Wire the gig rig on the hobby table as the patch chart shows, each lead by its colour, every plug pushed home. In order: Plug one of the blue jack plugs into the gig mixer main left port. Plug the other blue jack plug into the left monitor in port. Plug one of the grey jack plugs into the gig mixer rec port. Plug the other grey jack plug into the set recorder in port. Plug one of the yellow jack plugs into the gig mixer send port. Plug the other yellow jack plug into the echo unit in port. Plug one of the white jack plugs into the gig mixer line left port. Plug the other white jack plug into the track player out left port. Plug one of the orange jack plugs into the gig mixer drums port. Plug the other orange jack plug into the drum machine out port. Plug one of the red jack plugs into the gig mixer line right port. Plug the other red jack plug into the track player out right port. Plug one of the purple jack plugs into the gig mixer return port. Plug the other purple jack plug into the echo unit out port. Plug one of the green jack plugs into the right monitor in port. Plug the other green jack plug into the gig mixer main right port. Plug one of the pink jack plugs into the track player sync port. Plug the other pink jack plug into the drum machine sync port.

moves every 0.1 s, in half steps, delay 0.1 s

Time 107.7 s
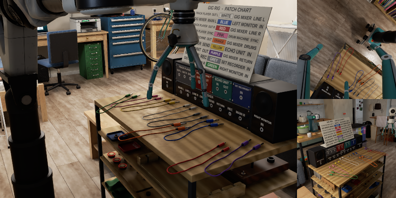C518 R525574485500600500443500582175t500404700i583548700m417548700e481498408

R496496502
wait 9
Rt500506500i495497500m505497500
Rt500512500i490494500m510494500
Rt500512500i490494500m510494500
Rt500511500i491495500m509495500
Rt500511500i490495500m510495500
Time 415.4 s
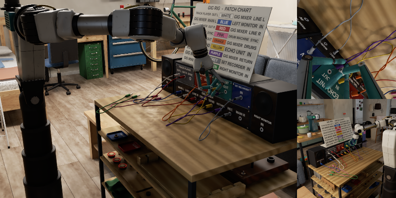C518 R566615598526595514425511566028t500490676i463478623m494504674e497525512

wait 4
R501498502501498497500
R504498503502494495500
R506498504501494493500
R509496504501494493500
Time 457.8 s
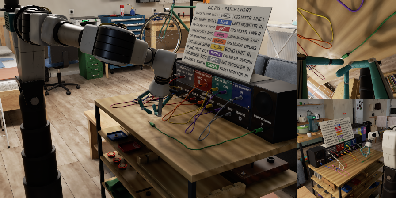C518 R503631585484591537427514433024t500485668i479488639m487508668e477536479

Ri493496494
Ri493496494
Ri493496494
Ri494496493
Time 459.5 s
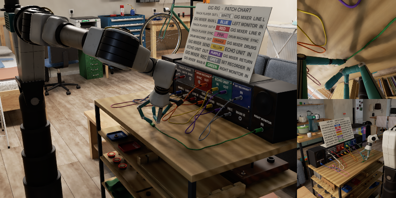C518 R503644585483592537428514432036t500485668i462479622m487508668e480539482

R495518507
hold
hold
hold
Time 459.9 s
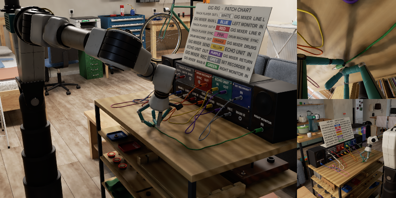C518 R503646586484591537428515432036t500485668i462479622m487508668e480540483

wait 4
Rt500502502m503498502
hold
Rt500502502
Rt500502502m503498502
Rt500502502
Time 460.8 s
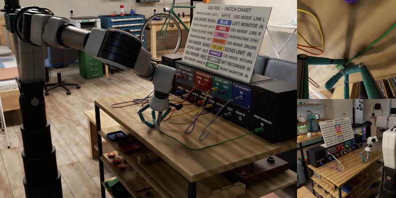C518 R503646586484591537428515432033t500487670i462479622m490506670e480540483

Rt500502502m503498502
Rt500502502m503498501
Rt500502502m503498501
Rt500502502m503498500
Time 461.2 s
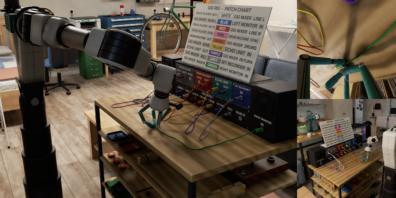C518 R503645586484591538428515432029t500489673i462479622m493504672e480539483

R496502500t500502502
Rt500502502
Rt500502502
hold
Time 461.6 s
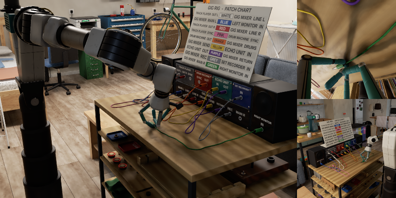C518 R504645586484591538428515432028t500490675i462479622m494505673e480539483

Rm502497498
hold
Rt500501500
R493504499
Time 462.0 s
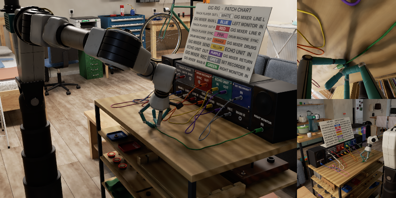C518 R504645586484591538428516432028t500490675i462479622m494505673e480539483

R493498499t500502500
R494490501
R496474500m502497499
R498450501500504500500
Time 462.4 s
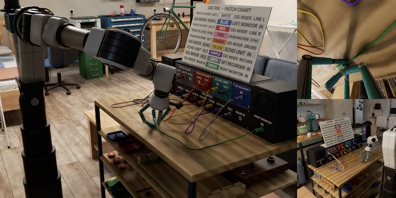C518 R503644586484591537428515432028t500490676i462479622m494505673e480539483

R504426500500510500500
R512406501498520501500
R523394497498528501500
R536390491498536501500
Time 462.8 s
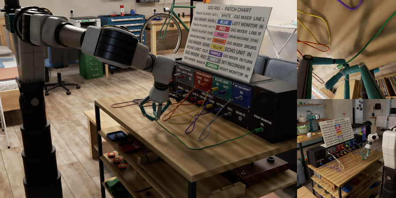C518 R506631586487591538422515439028t500490676i462479622m494505674e477536479

R550394479498542501500
R564408463498544501500
R577420449498546501500
R585430438498546501500
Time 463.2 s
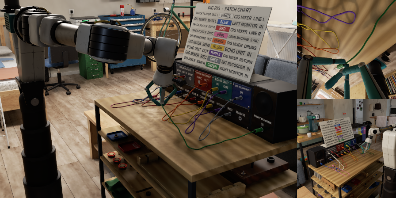C518 R516615581496592540410514459028t500490676i462479622m494505674e472533474

R592436433498546501500
R593438432497546499500
R596446433497548499500
R601460439497548499500
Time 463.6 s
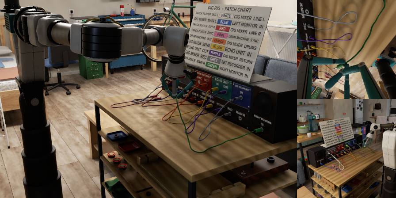C518 R530607571505592539403513481028t500490676i462479622m494505674e469531471

R607480445498548501500
R614500455497546499500e526494520
R618518462497546499500e536496531
R620526466497546499500e539496536
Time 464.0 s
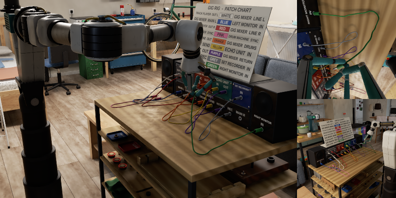C518 R552605561515593535401513510028t500490676i462479622m494505674e472530474

R614538473497548499500
R602552484497548499500
R587574498496548497500
R570592514498548496500
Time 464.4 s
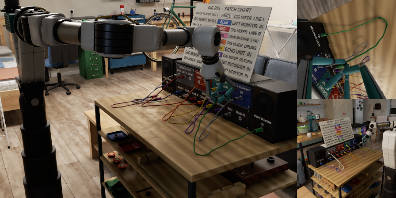C518 R570613558523593529407512535028t500490676i462479622m494505674e480531482

R556602530498546496500
R545602549499544498500
R534590561499540498500e550532576
R518572567499532498500
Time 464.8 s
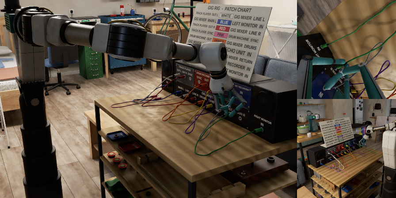C518 R579630563529593521419513557028t500490676i462479622m494505674e488537493

R502548566499522498500
R488530560499512498500
R479518551
R481510541
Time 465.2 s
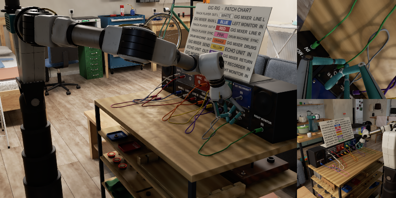C518 R580636572532593518425513564028t500490676i462479622m494505674e492539500

R486504530
R490500516
hold
hold
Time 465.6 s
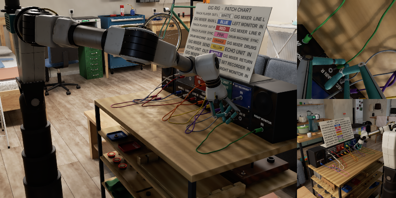C518 R578637576532593518425513565028t500490676i462479622m494505674e492540502

hold
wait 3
R501496502501504497500
R505496504504506495500
R509498504505508493500
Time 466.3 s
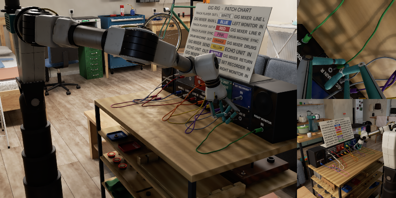C518 R578637577533593518426514566028t500490676i462479622m494505674e492540502

R512498505507508492500
R510498506
R510496506
R508496507
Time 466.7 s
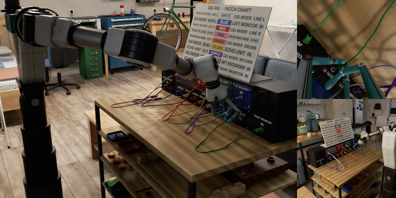C518 R581637577537591519429514569028t500490676i462479622m494505674e492541501

R508496507
R507496505
R505496506
hold
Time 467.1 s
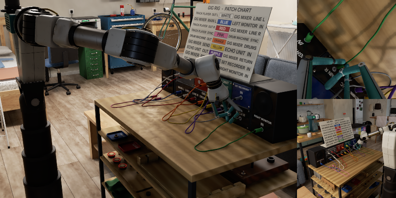C518 R582637578537591520429514569028t500490676i462479622m494505674e493542503

hold
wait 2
R501496502
R505496504
R508496507
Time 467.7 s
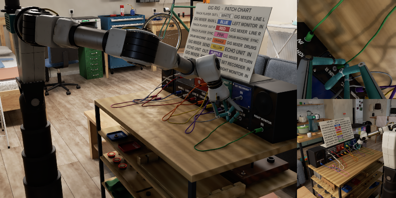C518 R583637579537591520429514569028t500490676i462479622m494505674e493542504

R509498509
R512498510
R513496512
R515496512t500501500
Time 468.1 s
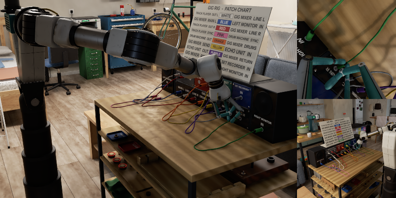C518 R585637579537591520429514569028t500491676i462479622m495506673e494542505

R513496512
R514494513
R516494514
R517496516m499495500
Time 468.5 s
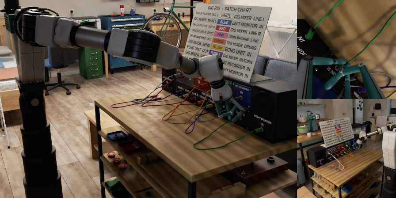C518 R586638580537591519429514569027t500492675i462479622m497507672e495542507

R517494516
R514496515
R511496512
hold
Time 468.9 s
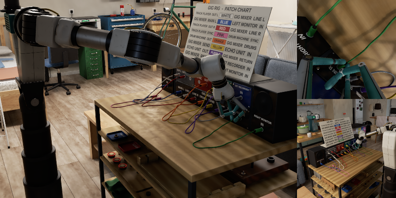C518 R588638581537591520429514569027t500491675i462479622m496506673e495543509

hold
R501496506
R497496504e501494502
R494496501
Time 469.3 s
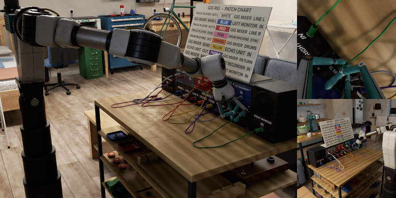C518 R588638581537591520429514569027t500491675i462479622m496506673e495543509

R491496500
R491496500
Rm500496499
Rm501497499
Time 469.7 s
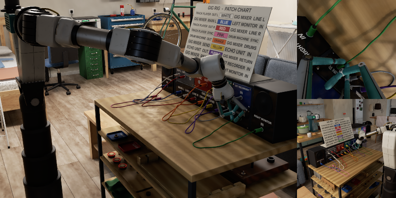C518 R588637581537591520429514569028t500490676i462479622m495505674e495542508

hold
Rm502497498
hold
hold
hold
R493496499
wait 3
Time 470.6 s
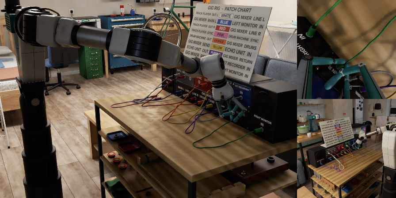C518 R587637581537591520429514569028t500490676i462479622m495505674e495541508

hold
Rt500508489i536520542m502497492
Rt500501489i541523543m497499491
R496494500t500496488i544525533m492502491
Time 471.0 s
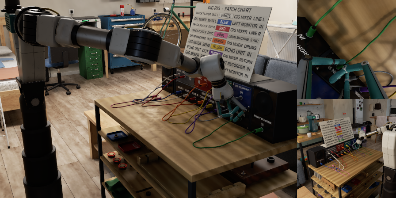C518 R587638581537591520429514569007t500492669i488493658m494506669e495542508

R493490499i521512509m492501494
R490488498t500497500i515508506m494501497
R486486494t500498504m496501500
R476474488t500499504i503502501m498501501
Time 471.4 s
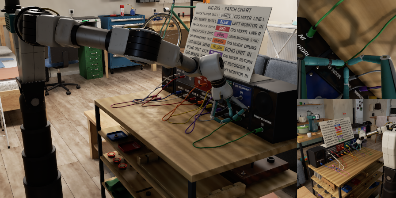C518 R586636580537591520429514569017t500485667i512507667m485507663e495541507

R461464482m499500502
R444450483498500501500m501500502
R428442487499500503500m502500503
R412430500499500503500m503500502
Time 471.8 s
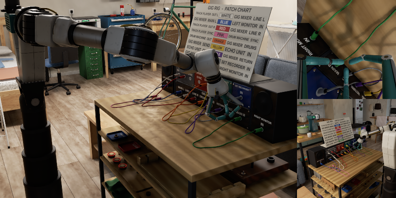C518 R579630578537591519429514569017t500485667i512507667m486508666e491538499

R399422513
R389418525
R388418537497498504500e484470472
R393432555
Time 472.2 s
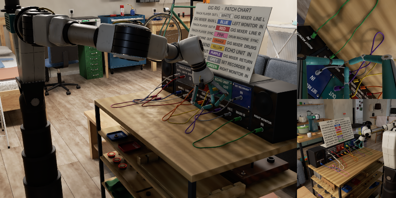C518 R562618581536591519429514569016t500485667i512507667m488508667e487534491

R403448574
R410470597497498504500
R420484615
R425492626497498504500
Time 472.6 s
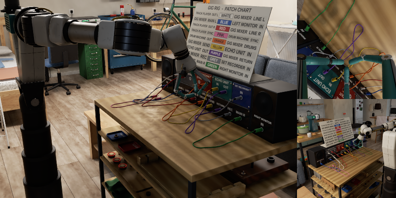C518 R546611597534592518428514568016t500485667i512507667m488508667e490532496

R427496629e547500597
R428496631e545496601
R425498630498500501500
R425500630496500502500
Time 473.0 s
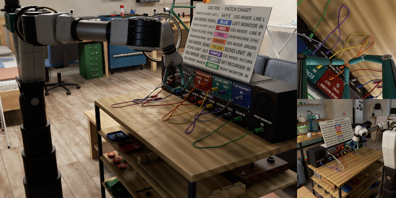C518 R534611618533593517428514568016t500485667i512507667m488508667e498532513

R427496629
R428496631499498503500
R427496629499498503500e518504623
R427498629e512500629
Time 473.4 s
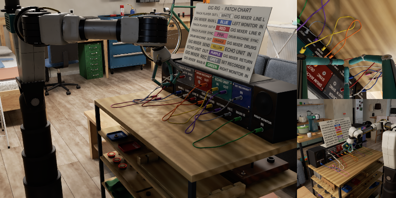C518 R523611639532593516427514567016t500485667i512507667m488508667e502533534

R425498630e505500632
R425498630498498501500e498502632
R427498629e489504633
R430500630499498503500e481506635
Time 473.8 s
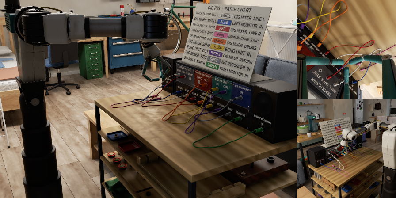C518 R513611657531594515426514566016t500485667i512507667m488508667e502533556

R432502631e473508633
R438508628e466512632
R446514622498500501500
R457514601
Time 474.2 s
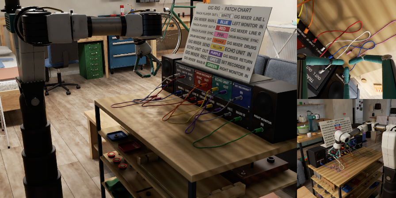C518 R503613678530594514426513566016t500485667i512507667m488508667e497534578

R468510574
R482506543
hold
R496500506
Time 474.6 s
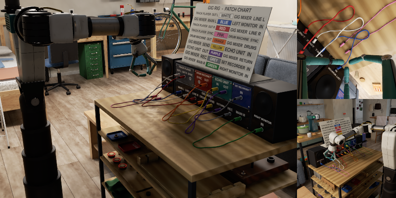C518 R499614688530594514426514566016t500485667i512507667m488508667e493536587

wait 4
R498498501
hold
hold
Ri494496503
Ri489493493
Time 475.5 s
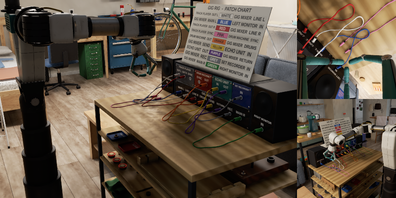C518 R499615688530594514426513566016t500485667i512507668m488508667e493536587

Ri488493492
Ri488493491
Ri489494490
Ri489494490
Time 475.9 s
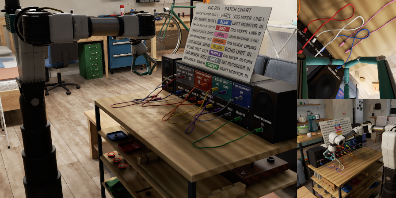C518 R499615688530594514426513566009t500485667i497498660m488508667e493536587

Ri490494489
Ri491495489
Ri491495489
Ri492496491
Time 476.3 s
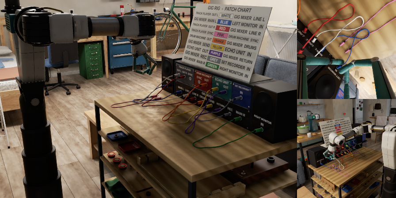C518 R499615688530594514426514566019t500485667i484491645m488508667e493536587

Ri493496493
Ri493496494
Ri493496494
Ri493496494
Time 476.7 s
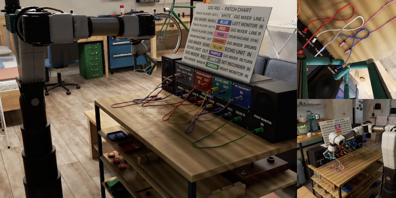C518 R499615688530594514426514566027t500485667i473485634m488508667e493536587

R492500497501502502500i494496494
R479502490500506504500i494496493
R457504477500512509500i494496493
R432506463498520514500i495497494
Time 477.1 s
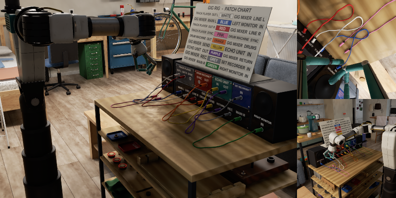C518 R498615687529595514427512567032t500485667i467481627m488508667e494536587

R410510452497528517500e505514484
R400514445497534521500i498499498e504516487
R400528445496536522500
R407550449497536524500
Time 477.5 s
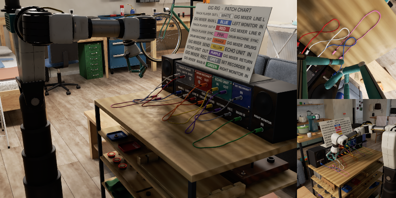C518 R484617679521597510437506578036t500485667i462478622m488508667e495539584

R423560459496532522500
R443554471497526517500
R461538482497518511500
R478522491498510505500
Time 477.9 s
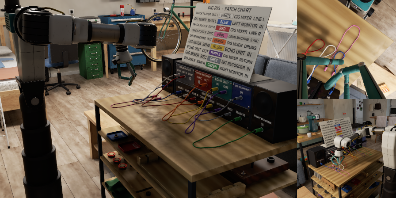C518 R471627672511599505452501588036t500485667i462478622m488508667e494546582

hold
hold
hold
hold
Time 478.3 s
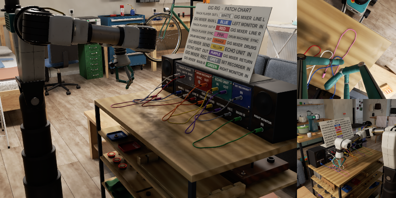C518 R470628671510599504454501589036t500485667i462478622m488508667e494547582

Rt500505504i502501509m506496503
Ri506503513
Rt500505504i506504513m506496503
Rt500505504i507504513m507496503
Rt500505504i508505513m507496503
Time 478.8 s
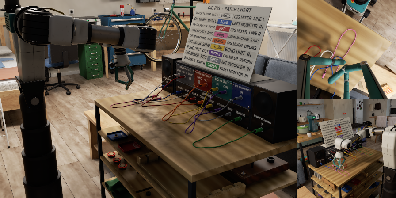C518 R470628671510599504454501589021t500492673i468482638m495503671e494547582

Rt500505504i508505513m507496503
Rt500505503i509505512m507496502
Rt500506504i510506512m506495503
Rt500506503i510506511m504496503
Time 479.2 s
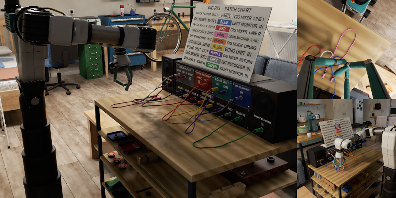C518 R470628671510599504454501589010t500494679i478487652m499503678e494547582

Rt500506503i510506511m502497504
Rt500504504i508504509m500498504
Rt500502504i506503507m499498504
Rt500498504i504502506m497498504
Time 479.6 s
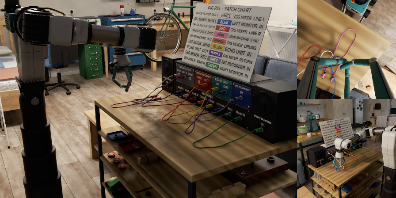C518 R470628671510599504454501589001t500495688i491494667m497505686e494547582

Rt500496505i503502506m497499504
R497504499t500496504i502502505m497500504
R497514499t500495504i503502505m497501504
R497528499t500494504i503502505m496502504
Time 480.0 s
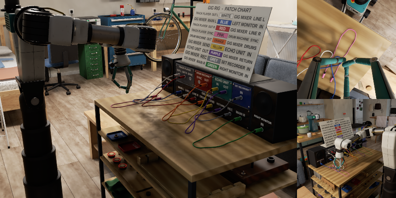C518 R470629671510599504454501589004t500490693i494497674m493504691e494548582

R498544501t500494504i503501505m496502504
R498548501t500494504i503501505m495502504
R498544501t500495503i503502505m495503504
R498532501i503502505m495503504
